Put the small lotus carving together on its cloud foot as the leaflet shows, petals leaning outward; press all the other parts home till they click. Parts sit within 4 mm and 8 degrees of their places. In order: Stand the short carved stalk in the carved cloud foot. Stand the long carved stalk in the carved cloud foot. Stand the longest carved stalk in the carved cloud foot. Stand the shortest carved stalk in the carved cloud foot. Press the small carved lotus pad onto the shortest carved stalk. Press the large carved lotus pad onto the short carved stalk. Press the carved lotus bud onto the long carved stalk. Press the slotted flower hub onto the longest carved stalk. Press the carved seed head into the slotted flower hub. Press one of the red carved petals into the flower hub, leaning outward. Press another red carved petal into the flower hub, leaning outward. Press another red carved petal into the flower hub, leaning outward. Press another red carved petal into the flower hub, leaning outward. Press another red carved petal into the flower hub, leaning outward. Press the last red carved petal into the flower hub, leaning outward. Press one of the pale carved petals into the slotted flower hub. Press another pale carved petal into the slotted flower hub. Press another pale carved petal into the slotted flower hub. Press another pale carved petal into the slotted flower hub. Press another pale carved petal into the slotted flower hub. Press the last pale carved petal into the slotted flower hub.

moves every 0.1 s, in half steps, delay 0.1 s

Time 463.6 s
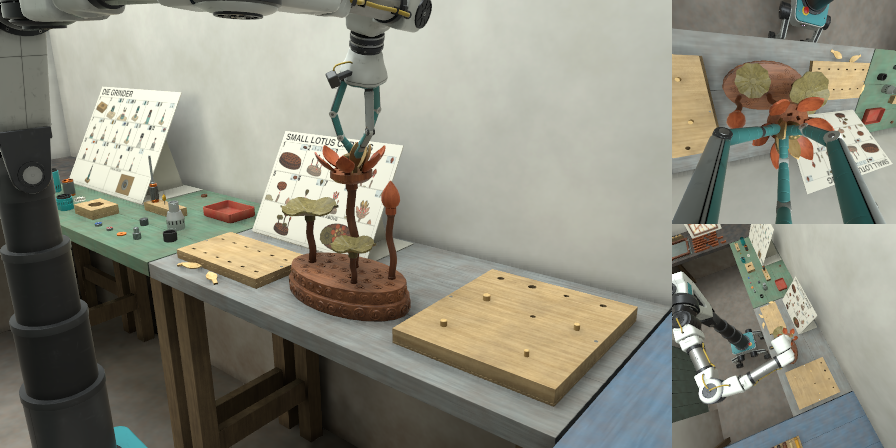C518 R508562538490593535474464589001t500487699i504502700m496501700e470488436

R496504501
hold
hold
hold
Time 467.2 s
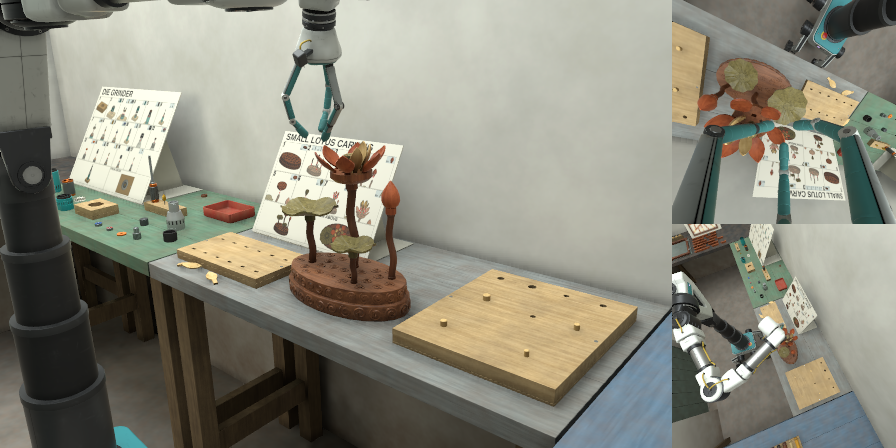C518 R486554545494596526435476572033t500477699i520511700m480512700e472486439

R379596549491436481500
R388610546491442484500
R391618544491444484500
R393620544492444486500e537504599
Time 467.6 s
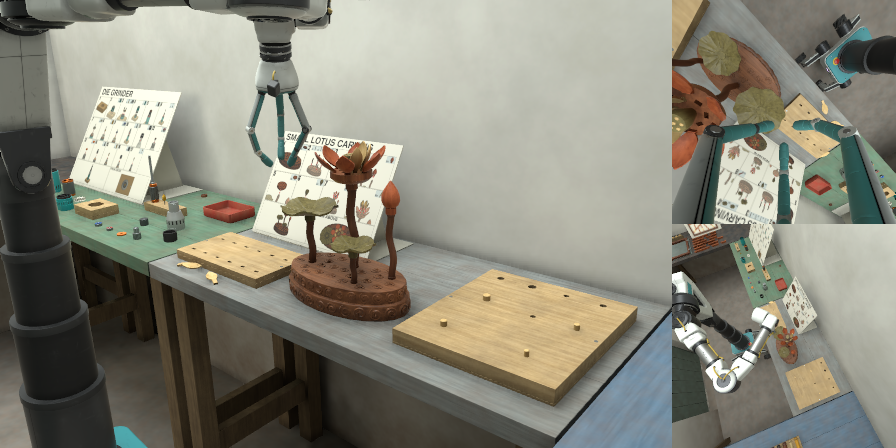C518 R468570553496598519412488545033t500477699i520511700m480512700e477489450

R395622542491444487500e535508618
R396620541491444487500e530516627
R396622541491444490500e520542634
R396622541491444490500
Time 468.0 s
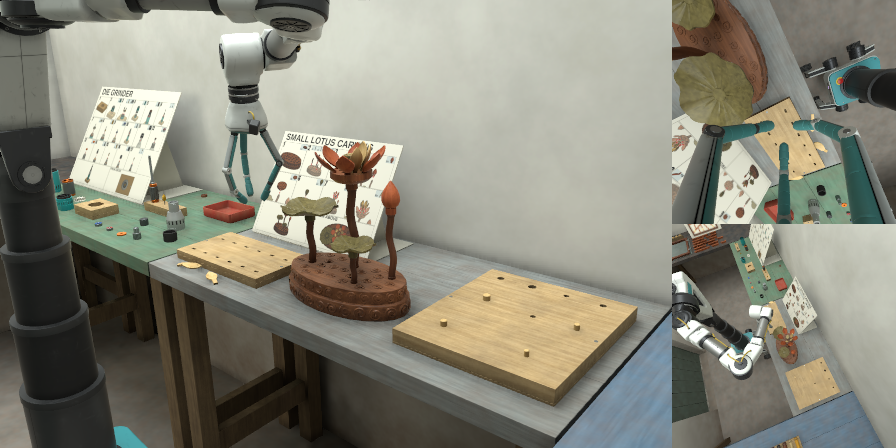C518 R451590560499599513401497516033t500477699i520511700m480512700e484491470

R396624541489444491500
R395624542489444491500
R396622541489444491500e474576646
R402616538490448493500e466572632
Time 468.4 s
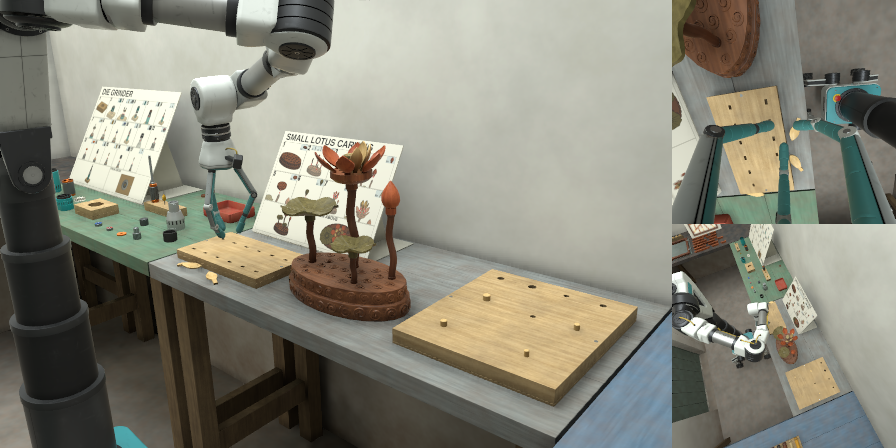C518 R435611566501600506401502484033t500477699i520511700m480512700e484502494

R414604533492454494500e458566617
R437582526494466497500
R458558517497478497500
R477532508
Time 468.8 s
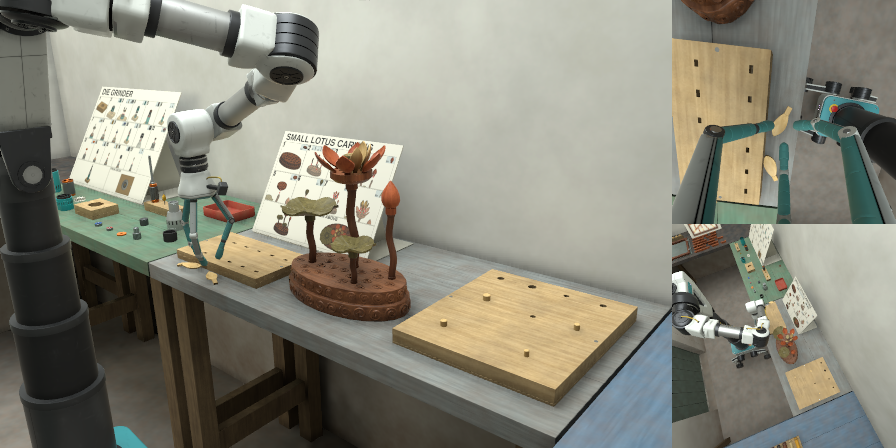C518 R422627571503600501408503460033t500477699i520511700m480512700e478513515

hold
R496504501500498500500
hold
hold
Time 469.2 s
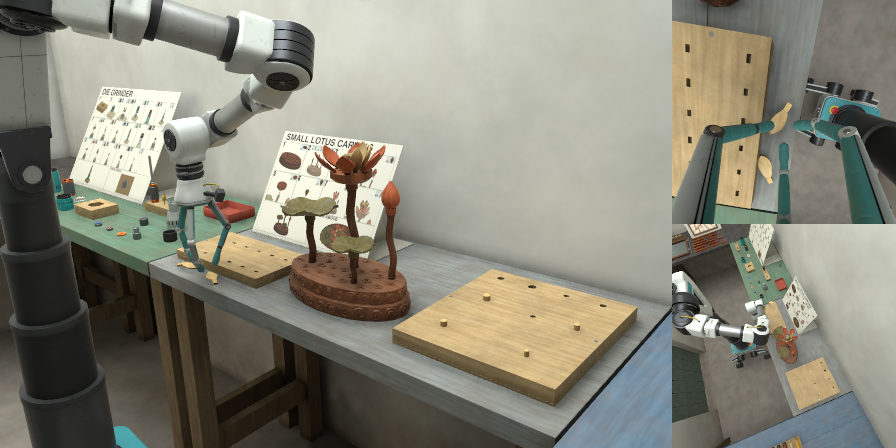C518 R420630572503600501410503457033t500477699i520511700m480512700e476516518

hold
R500506500500504500500
R503516500500506500500
R503524500500508500500
R503526500500508500500
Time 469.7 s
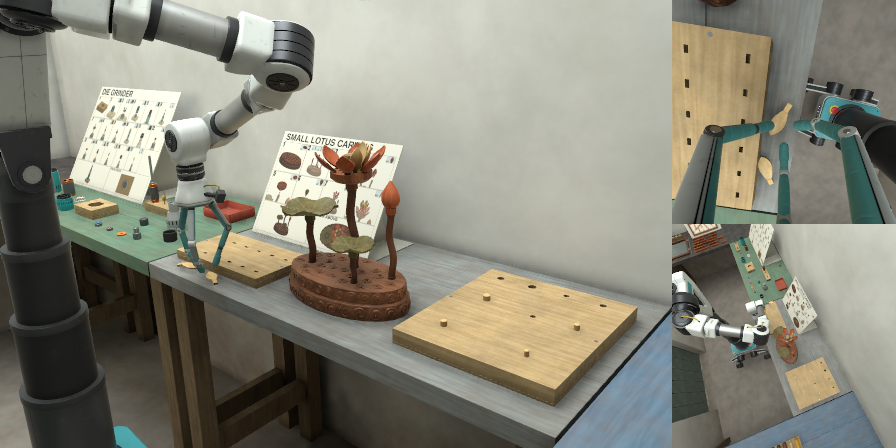C518 R421631572503600501409503458033t500477699i520511700m480512700e476516518

R501526501
R500524500
R499518501
R497512500
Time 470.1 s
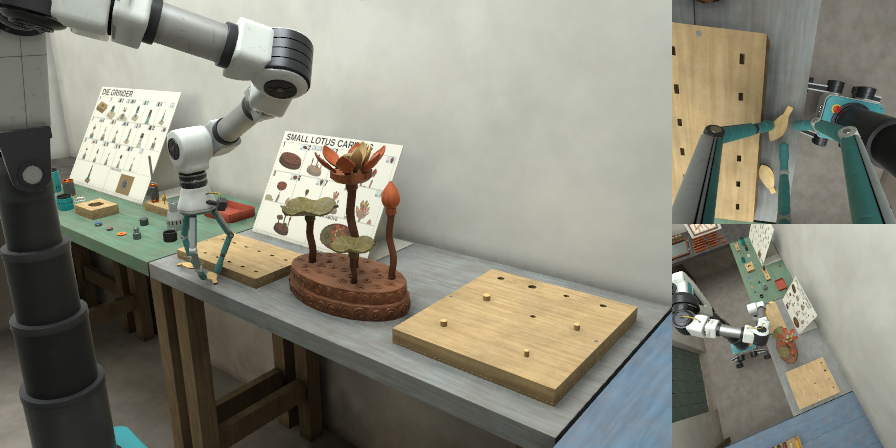C518 R421636572503600501408503461033t500477699i520511700m480512700e475519518

R497506500
hold
hold
hold
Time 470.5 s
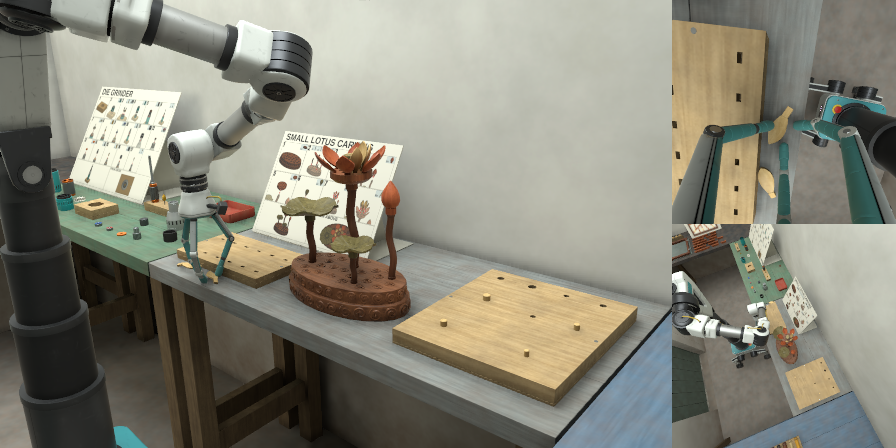C518 R421637572503600501408503462033t500476699i520511700m480512700e475520518

hold
hold
R499500499
hold
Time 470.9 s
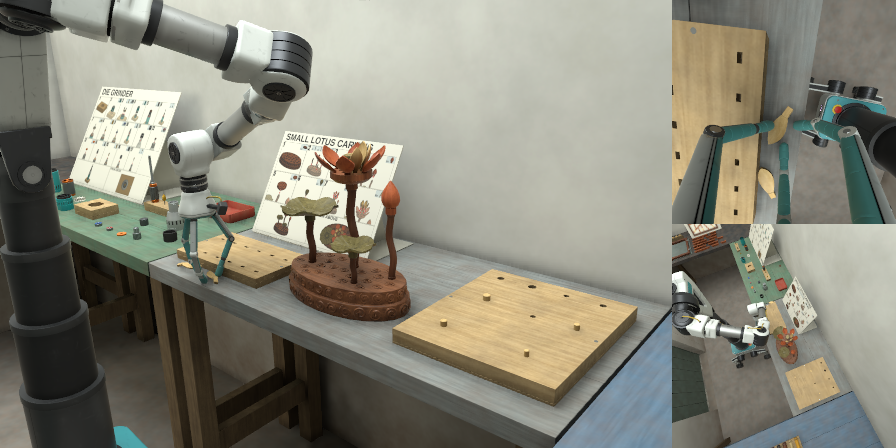C518 R421637572503600501408503462033t500476699i520511700m480512700e475520518

hold
hold
Rt500502500i497499500m503498500
Rt500504500i496498500m505497500
Ri496497500
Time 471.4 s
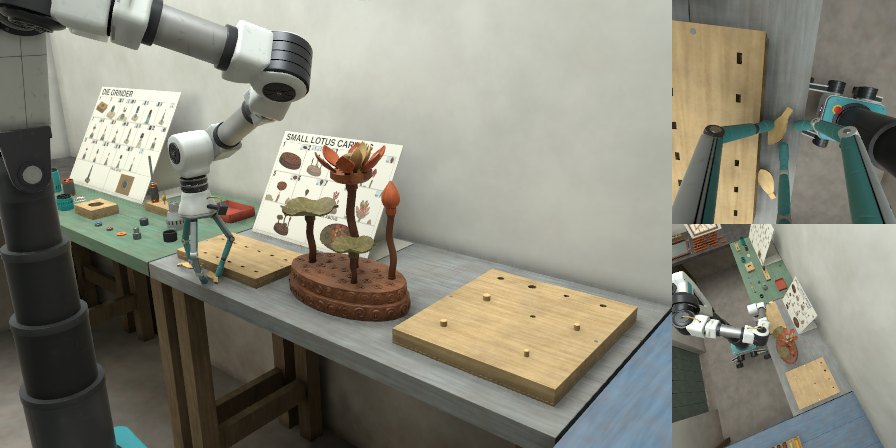C518 R422637572503600501408503462030t500478699i518511700m481511700e475520518

Rt500504500i496497500m505497500
Rt500504500i496497500m505497500
Rt500504500i495498500m505497500
Rt500504500i495498500m505497500
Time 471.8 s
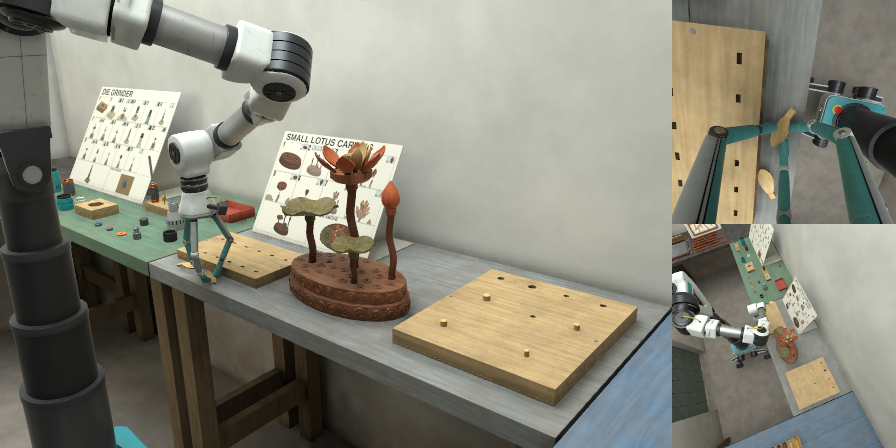C518 R422637572503600501408503462019t500482699i514508700m487507700e475520518

Rt500504500i495498500m505497500
Rt500504500i496497500m505497500
Rt500504500i496497500m505497500
Rt500499500i496497500m505497500
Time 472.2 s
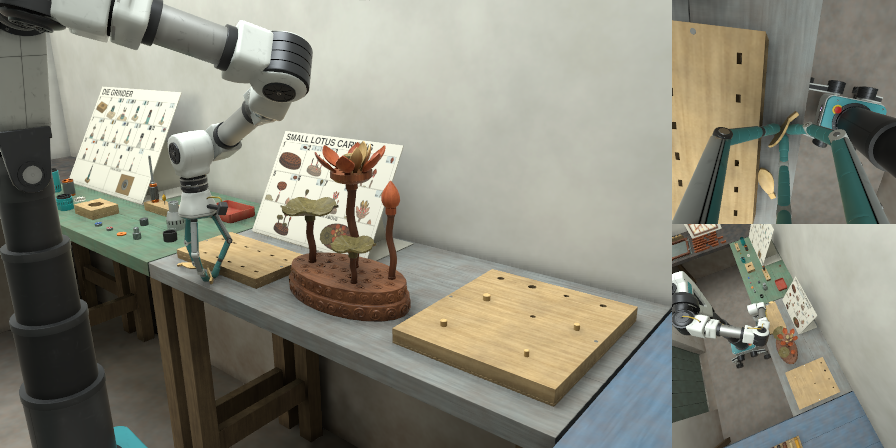C518 R422637572503600501408503462008t500487699i508505700m493504700e475520518

Rt500501500i499499499m502498499
Rt500506498i495497497m506496497
Rt500510497i490494495m511494495
Rm510494495
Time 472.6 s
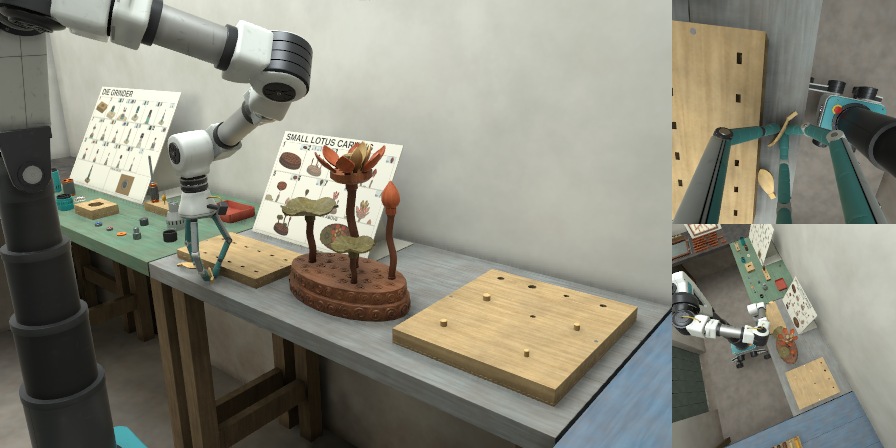C518 R422637572503600501408503462004t500487700i506503699m495503700e475520518

Rm510493495
hold
hold
R497492500
R497484500
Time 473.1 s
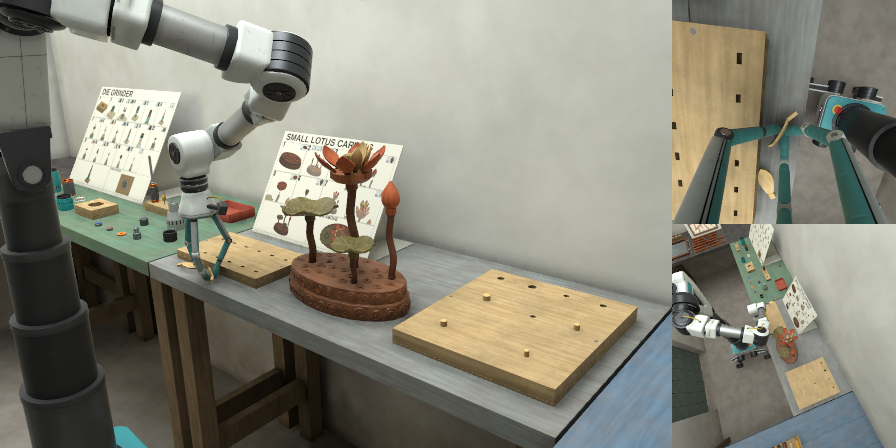C518 R422637572503600501408503462002t500488699i505503699m496503699e475520518

R499474501
R499468501e508476500
R499466501e509478498
R497466500e509478498
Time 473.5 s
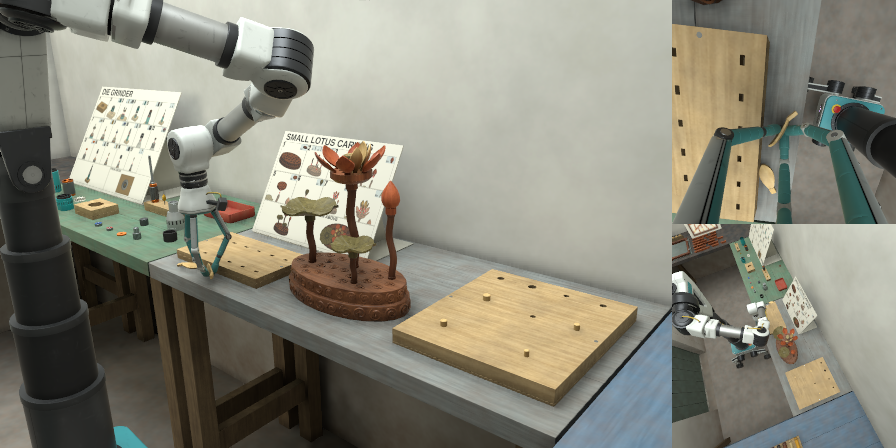C518 R422634572503600501408503462002t500488699i505503699m496503699e476518517

hold
R497486500
hold
Rt500509497m508493496
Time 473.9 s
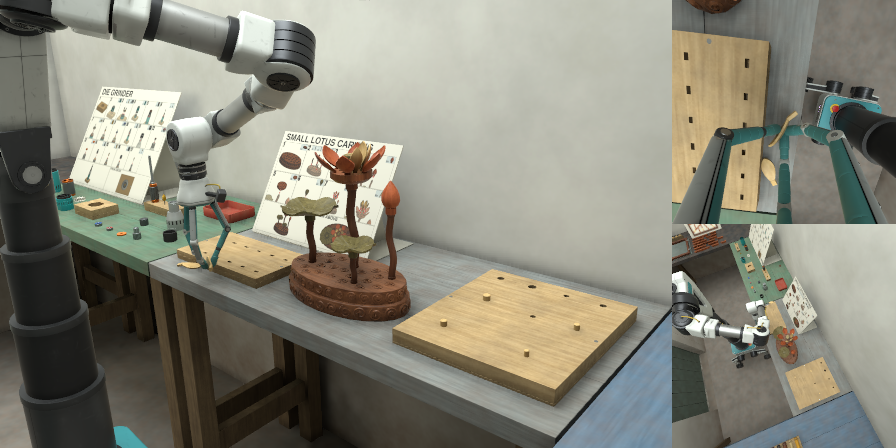C518 R422630572503600501408503462002t500488699i505503699m496503699e477516517

hold
hold
R500496500500494497500
R503494500499484496500
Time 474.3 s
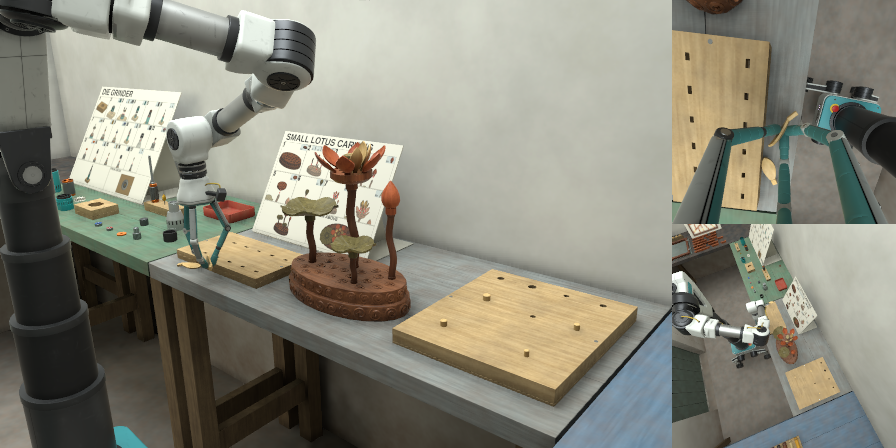C518 R422630572503600501408503462002t500488699i505503699m496503699e477516517

R508492500498466491500
R515492502496448490500
R523494501492432486500e499466531
R527494503491420484500e496460539
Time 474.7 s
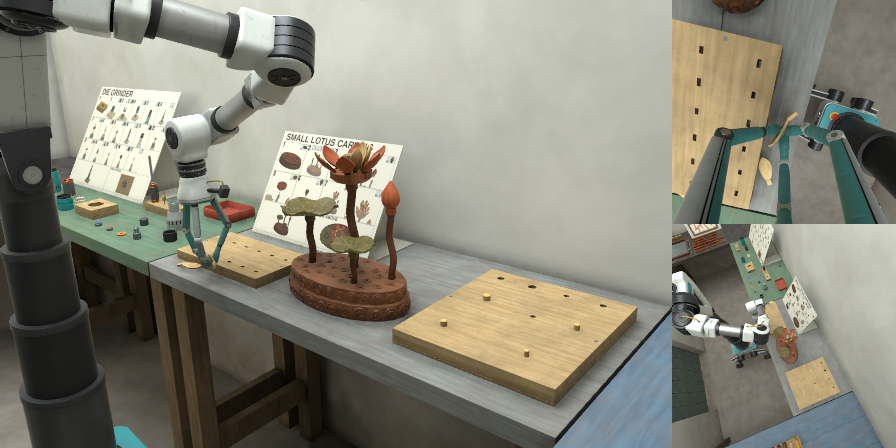C518 R423629572506600501415506448002t500488699i505503699m496503699e477513520

R528496501487414482500e494458544
R528496501484412482500e491458546
R528496501481412482500e488458549
R528498501479412484500e485460549
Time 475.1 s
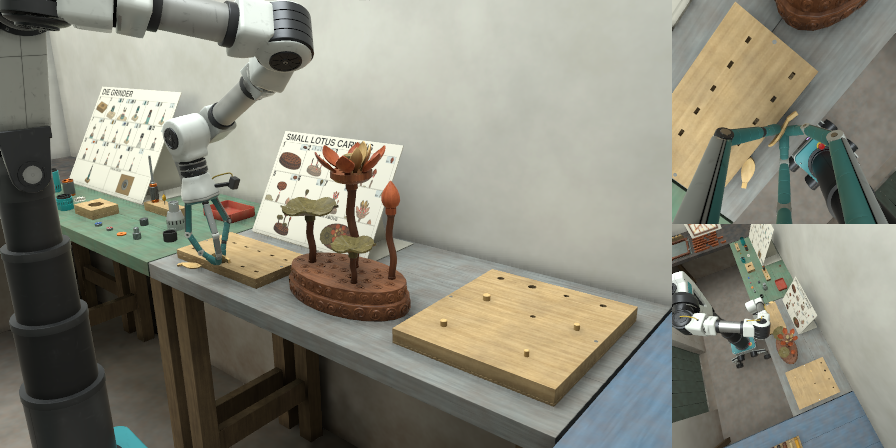C518 R429628572515599500448507415002t500488699i505503699m496503699e476507527

R528498501478412482500e487466542
R530498500477412483500e489484526
R530498500474414483500e491494519
R531496501471414483500e494502511
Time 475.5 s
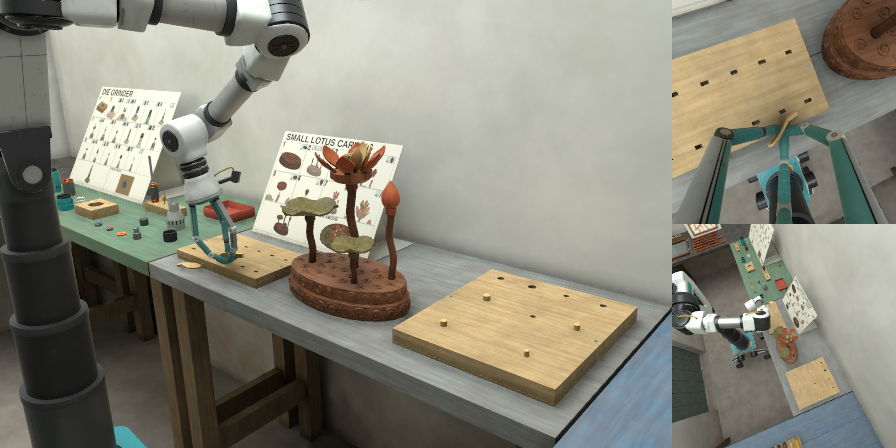C518 R434628572525597498496499400002t500488699i505503699m496503699e473502534

R530496503469414485500e491504514
R528498501467416484500e494508508
R528498501465416486500e491504514
R528498501462416486500e494508508
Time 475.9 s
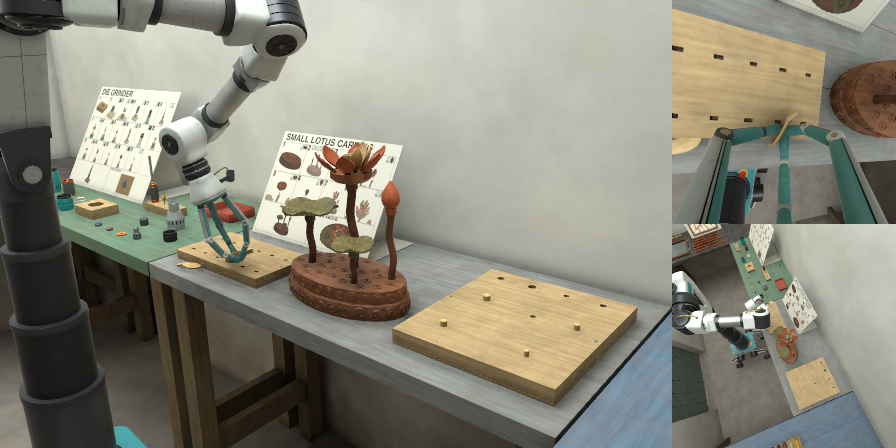C518 R440627572534594497542481411002t500488699i505503699m496503699e472502536

R528498501460418486500e491506514
R528498501460420486500e493510510
R528500501458422487500e491504514
R527502500458424487500e494514505
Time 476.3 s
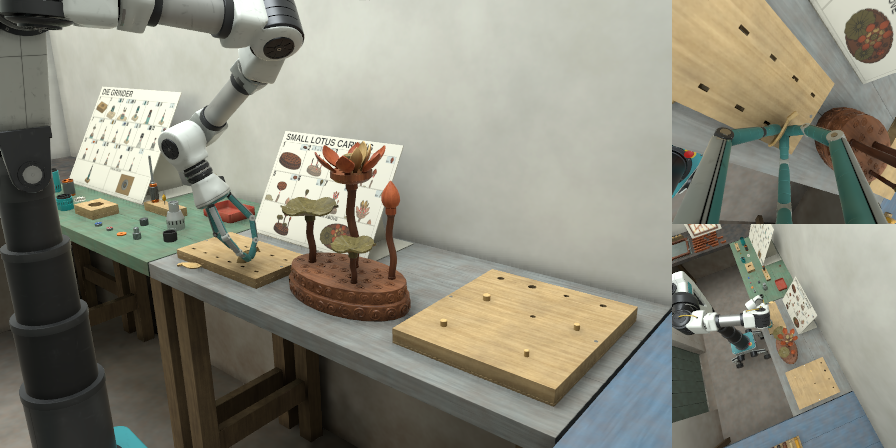C518 R446627572544590495574461445002t500488699i505503699m496503699e470503539

R524506500462436489500e493514507
R517512501469450490500
R510512502480468494500
R503514503
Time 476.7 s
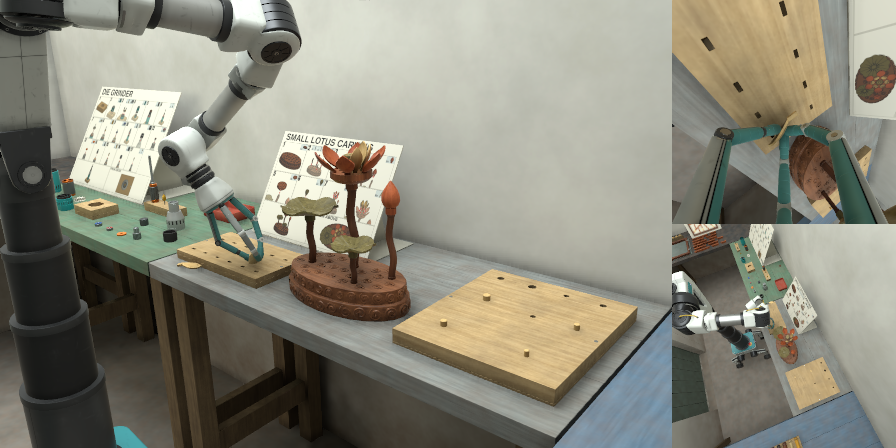C518 R451628572551586494585449486002t500488699i505503699m496503699e469505540

hold
Rm507494497
hold
hold
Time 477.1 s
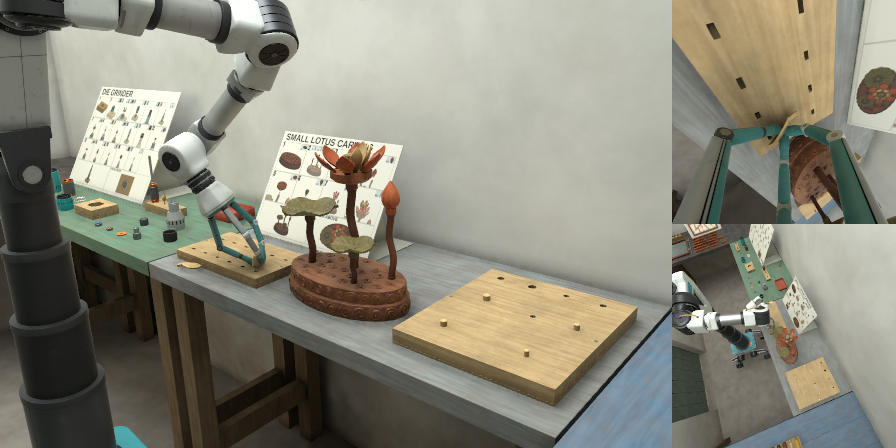C518 R452630572553585494585447494002t500488699i505503699m496503699e468506542

R497498500t500507497i493496497m506495497
R496496498t500502499i498499499m502498499
Rt500499500i501500500m499500500
Rt500499500i501500500m499501500
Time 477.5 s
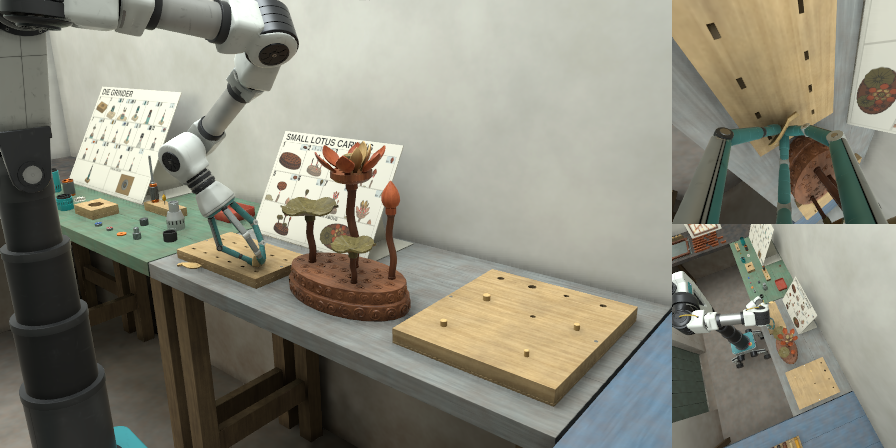C518 R452630572553585494585447494003t500488699i505504699m495503700e468506542

R493498501t500498500i502501500m498501500
R490498501t500498500i502501500m498501500
R487494501t500494500i507503500m494503500
R487490501t500489500i512506500m487507499
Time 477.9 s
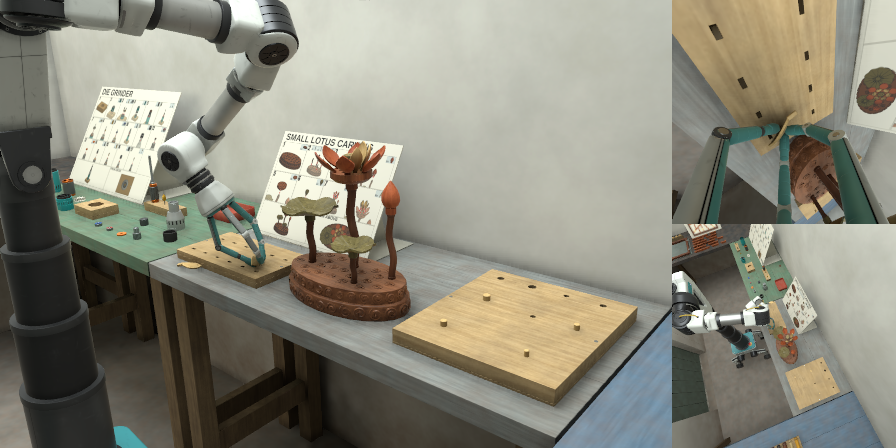C518 R451629572553585494585447494008t500485699i507505699m493504700e468506542

R490480501t500485500i515508500m484509499
R494474500t500484501i516509501m483509500
R497472500t500487500i513508500m487507500
R497474500501504501500t500494500i508505500
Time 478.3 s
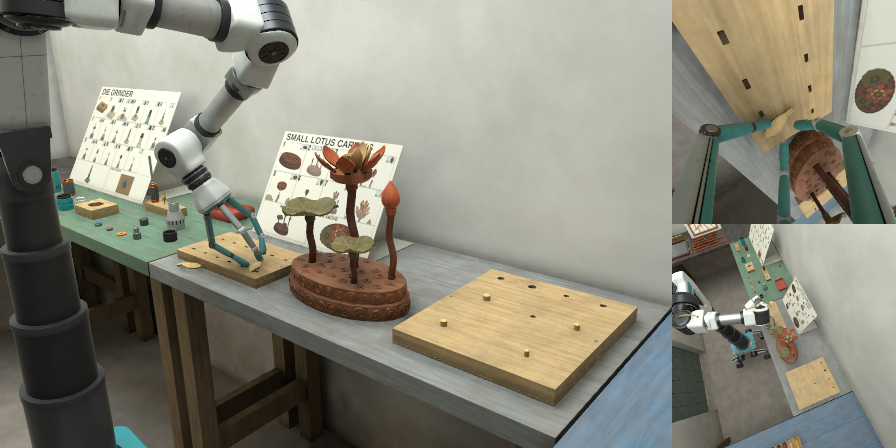C518 R450627572553585495585447494044t500469699i523513699m477514699e468505542

R499474501510516505500t500499500
R499476499519530509500
R501480499529548517500t500501500
R501486499536562521500
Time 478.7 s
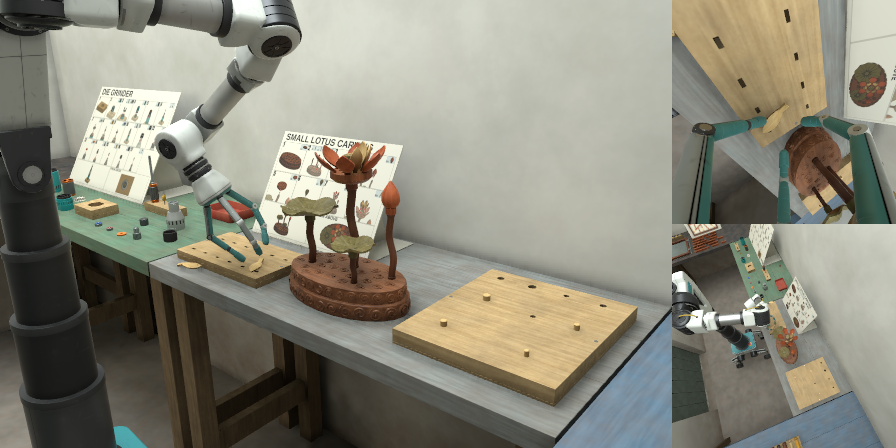C518 R450623573550586495585449486059t500463700i531518699m469518699e470502539

R501492499539574524500
R500496497540578526500
R501496499537582526500
R501496499533584527500
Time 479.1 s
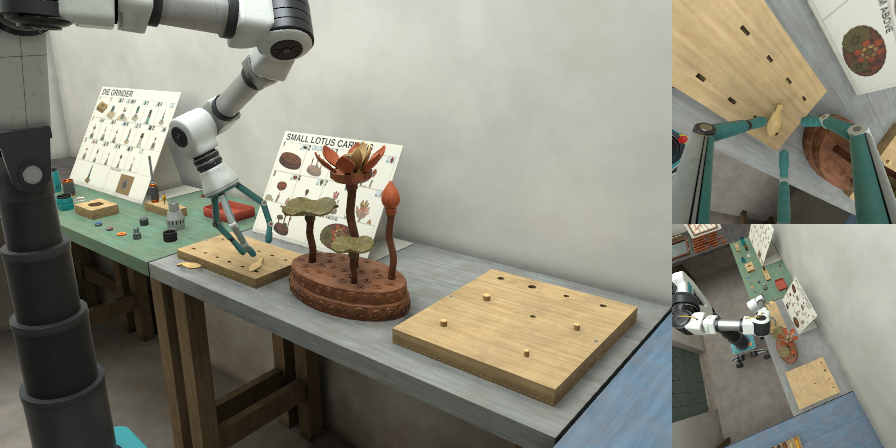C518 R449622572537593496577467446059t500464699i531518699m469518699e477504526

R501498499529584528500
R503498500526584528500e519518414
R504498499523586528500
R503498500519586529500
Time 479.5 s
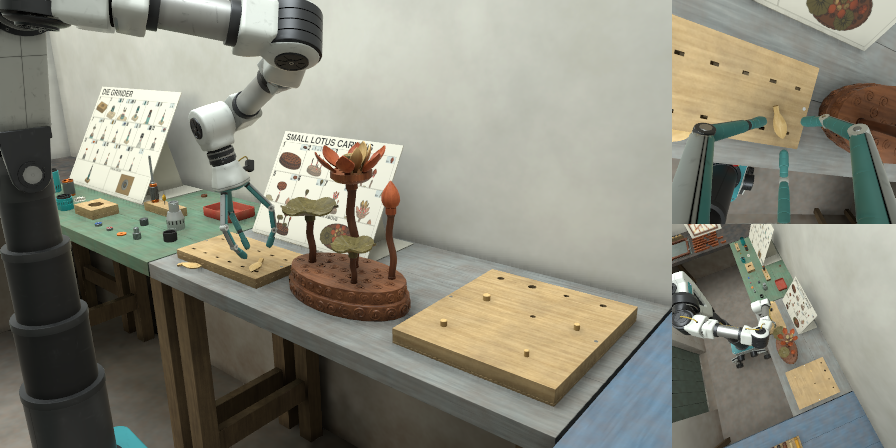C518 R449622572521598499546489412059t500464699i531518699m469518699e481507511

R501502499516580529500
R501506499512570525500
R499508499506552519500
R497510500504532513500
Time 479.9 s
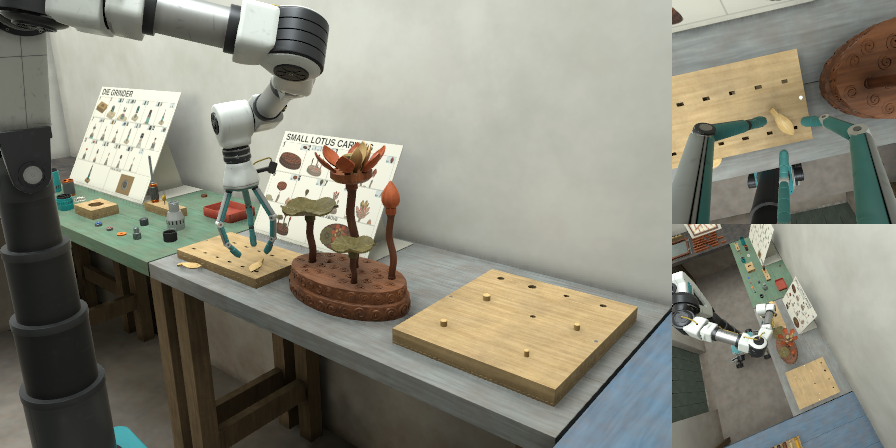C518 R449622572506600502502502400059t500464699i531518699m469518699e482511500

R499506501503516506500
R497504500
hold
hold
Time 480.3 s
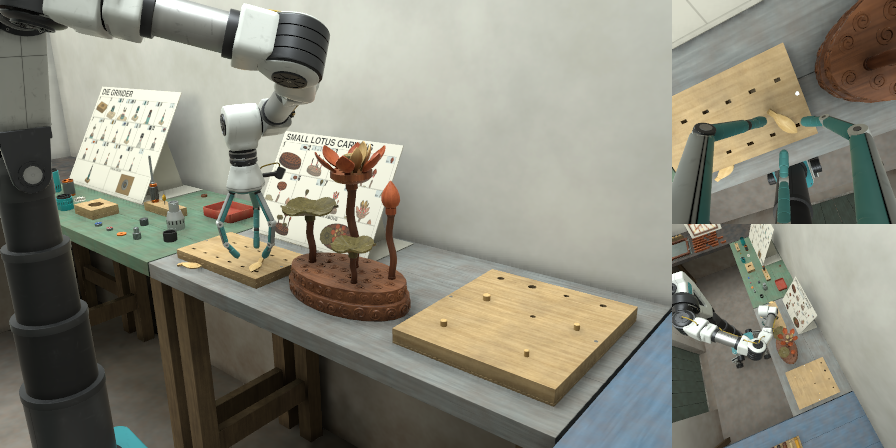C518 R449624572501600504487504401059t500464699i531518699m469518699e482513497

R497498500500500500500
hold
R497498500500502500500
R500498500500508500500
R501504499500512500500
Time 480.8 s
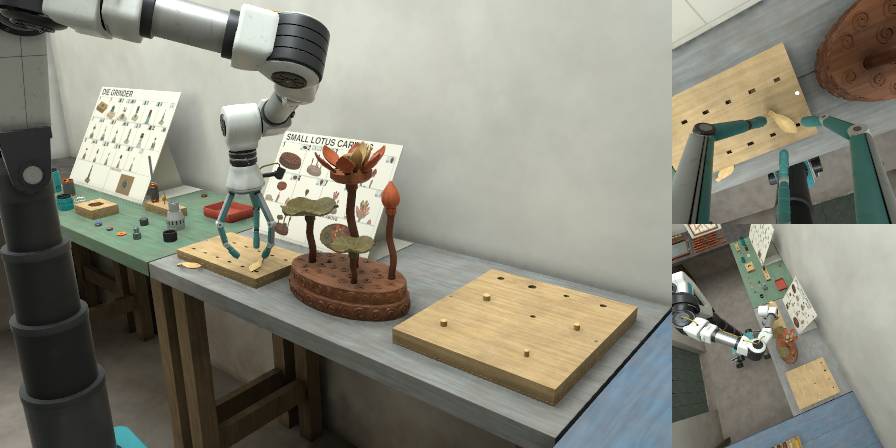C518 R449624572501600504487504401059t500464699i531518699m469518699e482513497

R501512499500518500500
R500520497500518500500
R500524497500516500500e497508503
R501524499e497508503
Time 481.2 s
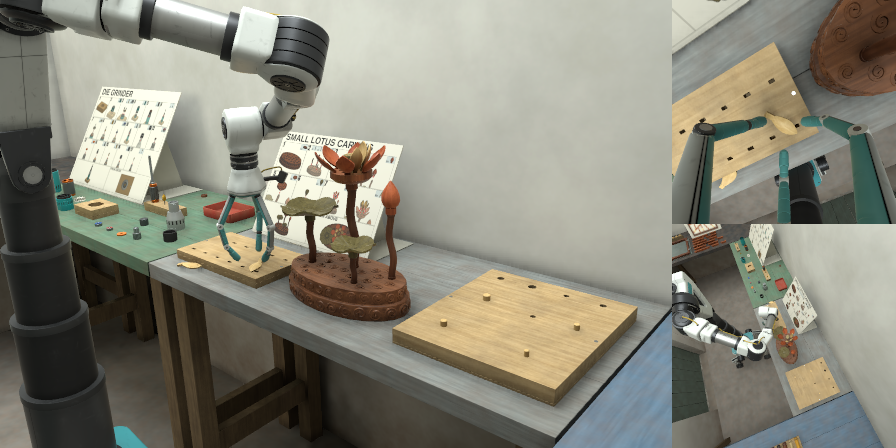C518 R449626572500600504478504403059t500464699i531518699m469518699e481514496

R500524500500506500500
R497520500
R497516500
hold
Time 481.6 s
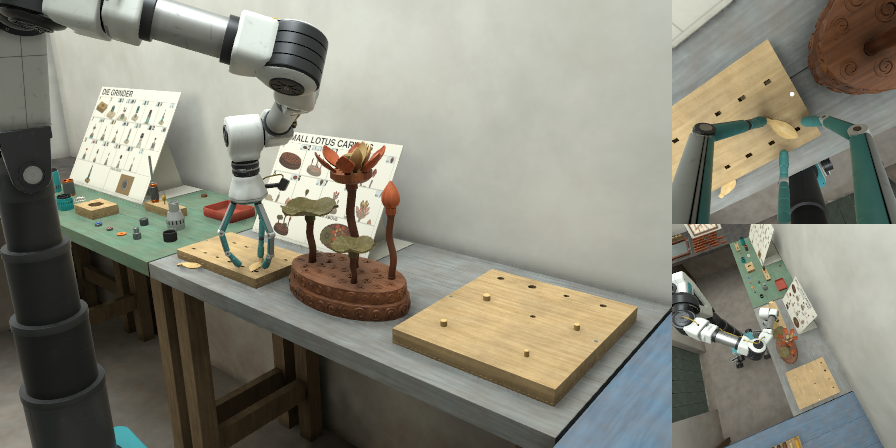C518 R449630572500600503474503403059t500464699i531518699m469518699e481516497

hold
hold
hold
Ri497498502m503498502
hold
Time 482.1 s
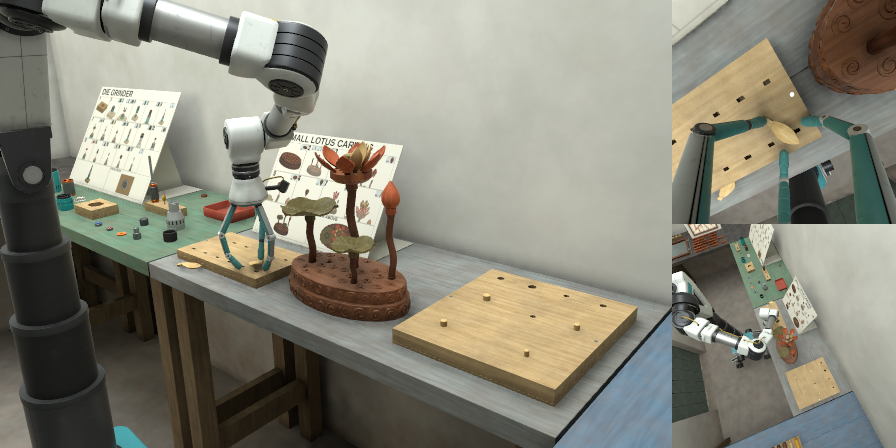C518 R449631572500600504474504403059t500464699i531518699m469518699e481516497

Rm503498501
Ri495497501m504498501
Ri495497501m505498501
Ri495497500m505498501
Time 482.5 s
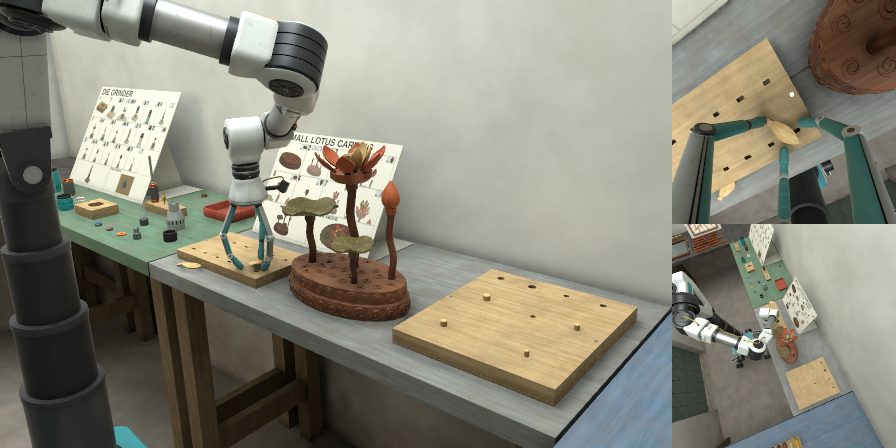C518 R449631572500600504474504403052t500464699i526515702m473515701e481516497

Ri494496500m506497500
Ri493496499m506496499
Ri494496499m506496499
Ri493496499m506496499
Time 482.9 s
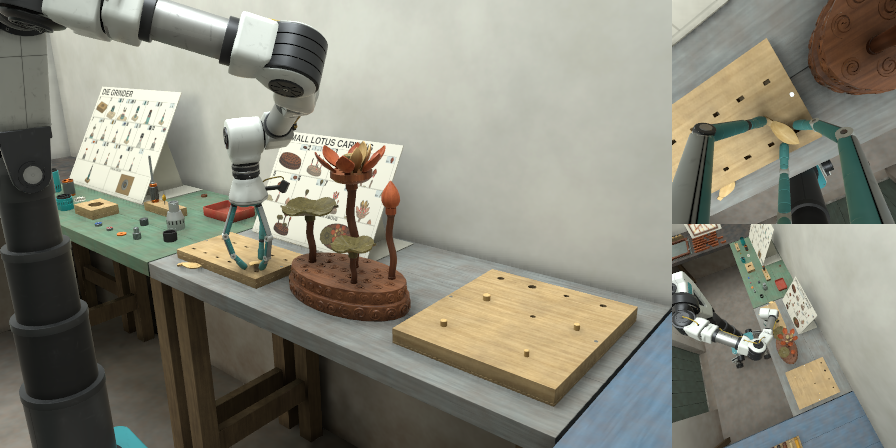C518 R449631572500600504474504403040t500464699i518510701m481511701e481516497

Ri494497499m506497499
Ri494497499m506497499
Ri494497499m505497499
Ri495497499m505497499
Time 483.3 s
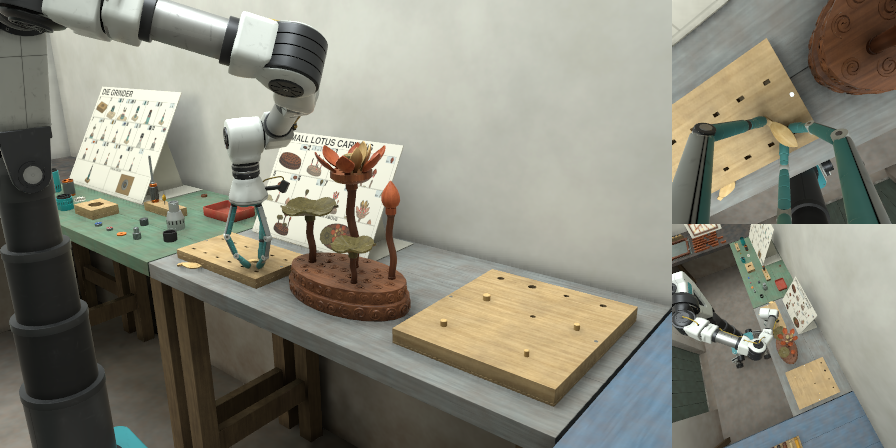C518 R449631572500600504474504403029t500464699i511507700m488507700e481516497

Ri495497499m505497499
R497498500i497498500m505497500
R497496500m503498500
hold
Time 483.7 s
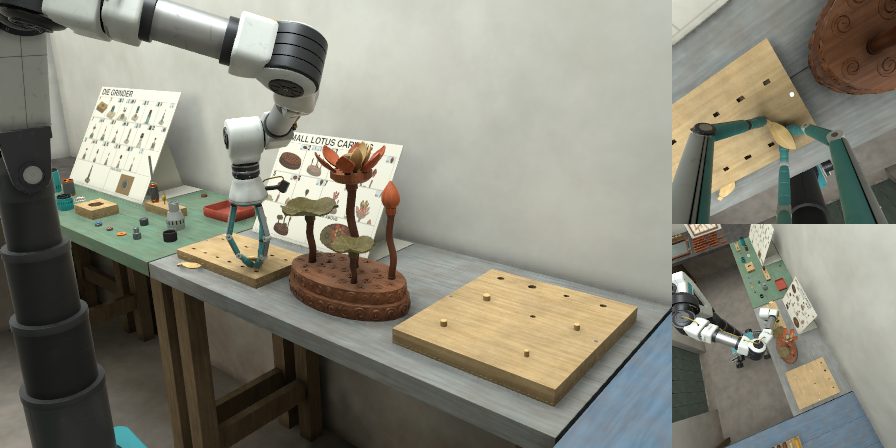C518 R449631572500600504474504403021t500464699i506503700m494504700e481516497

hold
hold
R497490503
R500484506
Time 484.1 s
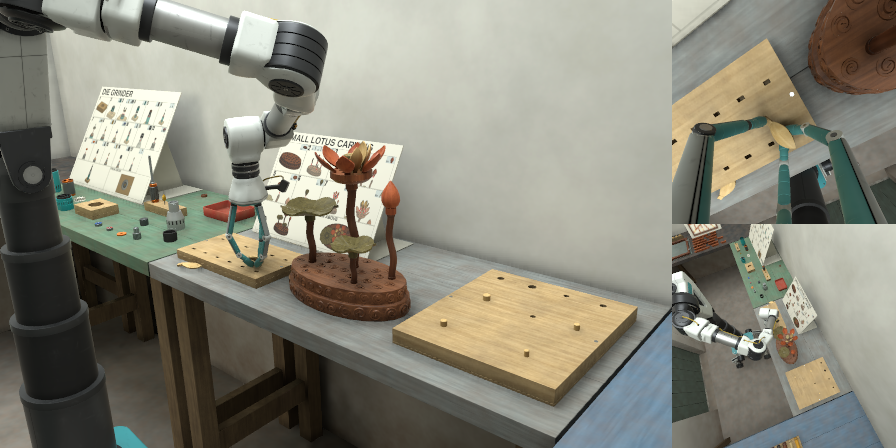C518 R449630572500600504474504403020t500464699i506503700m494503700e481516497

R501474510
R502470514
R503468521
R503468527
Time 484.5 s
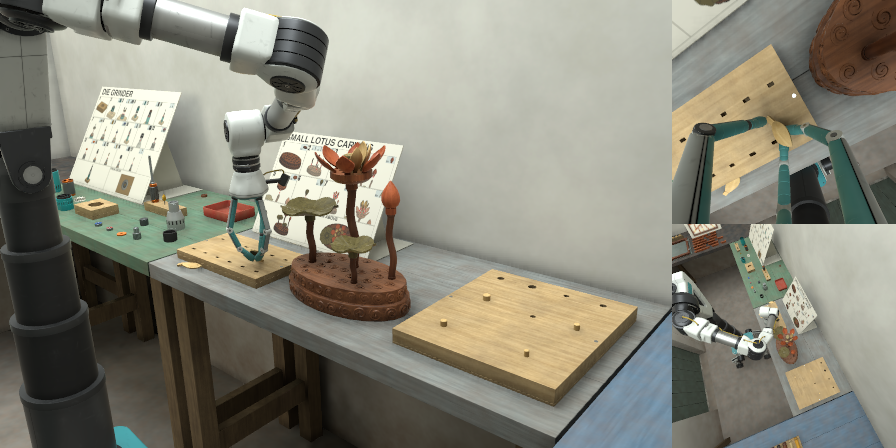C518 R450627573500600504474504403020t500464699i506503700m494503700e481515498

R504470531
R506476530
R502484523
hold
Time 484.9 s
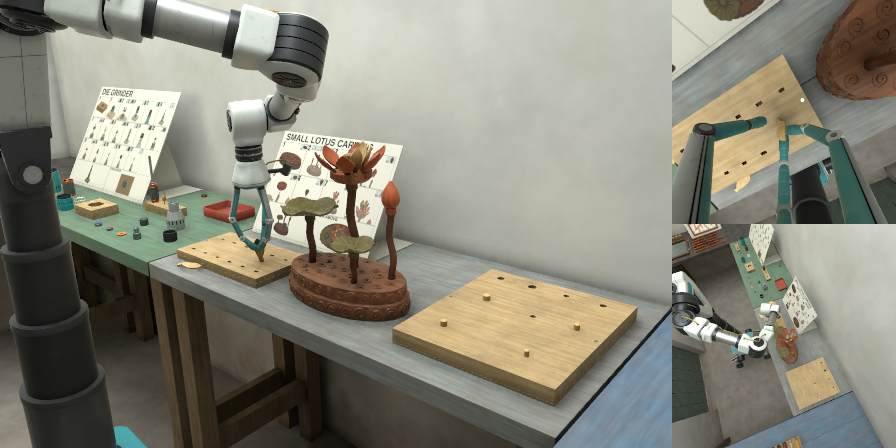C518 R451622578500600503474503403020t500464699i506503700m494503700e481513500

hold
hold
hold
R499496499t500505500i496498500m504498500
hold
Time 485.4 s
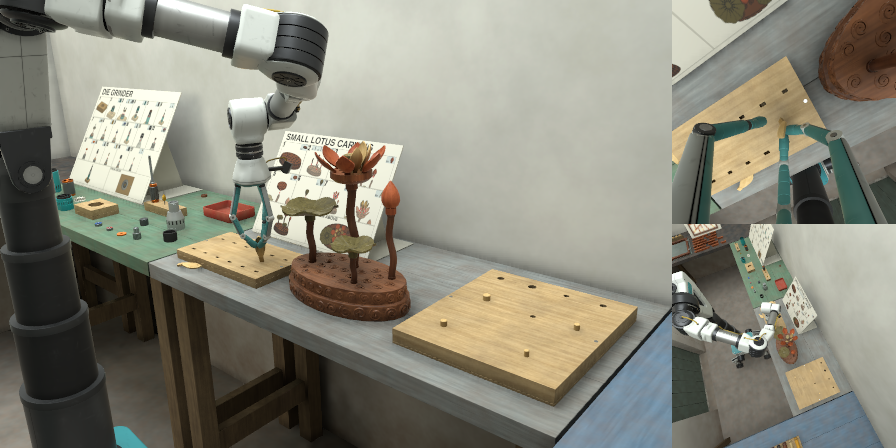C518 R451622579500600503474503403020t500464699i506503700m494503700e481513501

Rt500505500
R497496500t500505500
Rt500505500
Rt500505500
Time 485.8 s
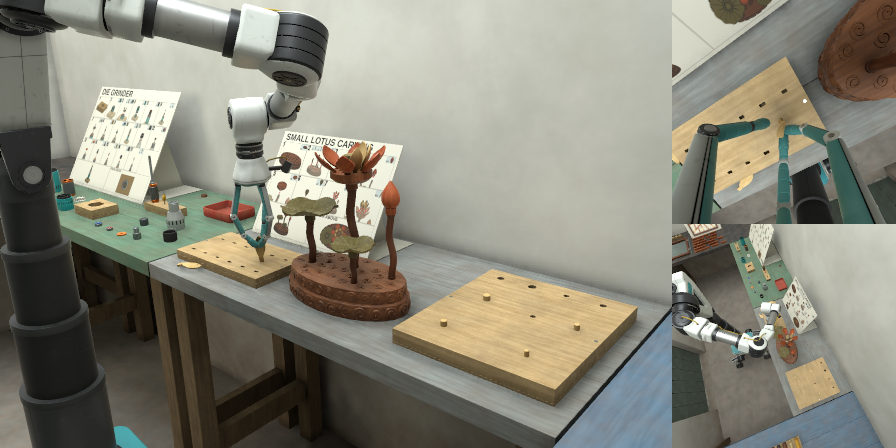C518 R451621579500600504474504403014t500470699i505502701m495502701e481512501

Rt500505500
Rt500505500
Rt500505500
Rt500505500
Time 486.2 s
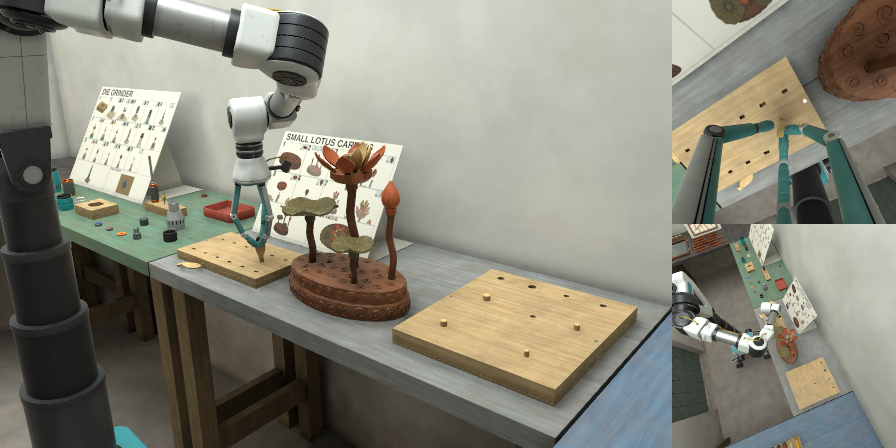C518 R451621579500600504474504403010t500477699i505502701m495502701e481512501

Rt500505500
Rt500505500
Rt500505500
Rt500505500
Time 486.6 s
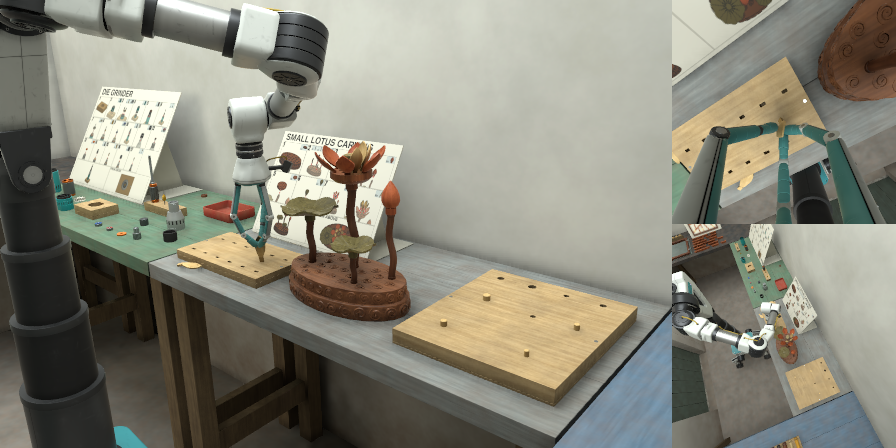C518 R451621579500600504474504403005t500483699i505502701m495502701e481512501

Rt500502499i494498498m505498498
Rt500506498i488494495m512494495
Rt500511495i482490491m518490491
Rt500513495i480489490m520489490
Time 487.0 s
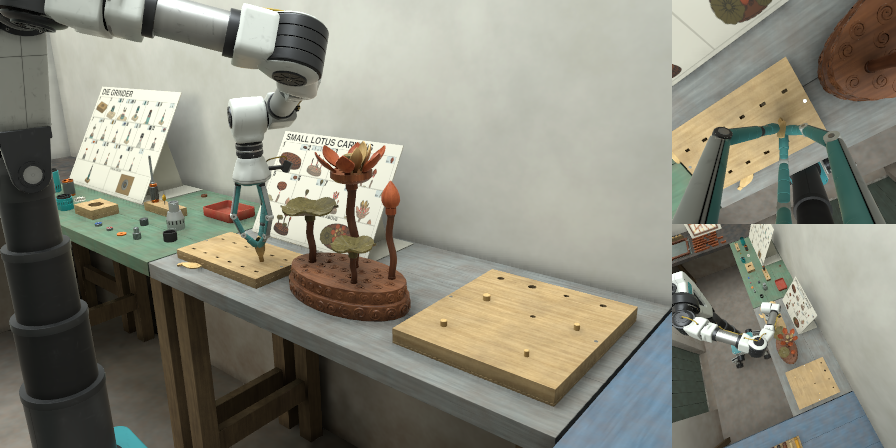C518 R451621579500600504474504403003t500486699i504502701m495502700e481512501

hold
hold
hold
R497492500
R497484500
